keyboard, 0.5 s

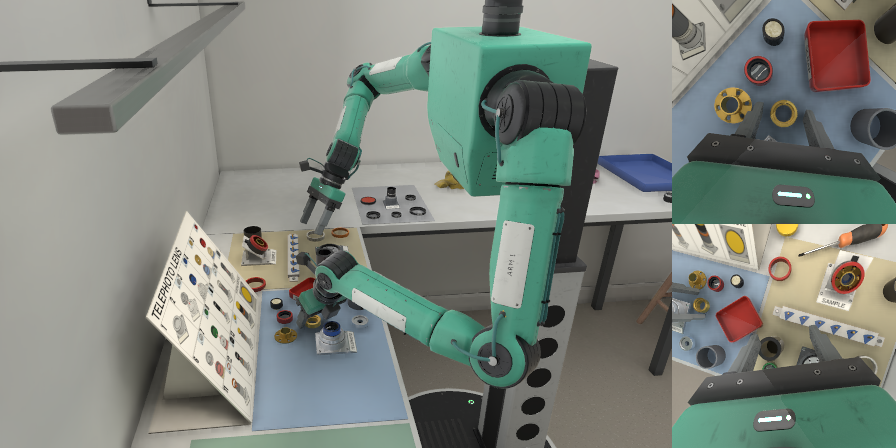R -75 632 1276, -42 87 -26, -51 0 86, 73. L -65 752 1016, -29 87 41, 81 -1 59, 60. Base. Camera 776, -1 44 90, 100 1 0

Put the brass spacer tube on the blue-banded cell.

L> a1 f3 w2 x31
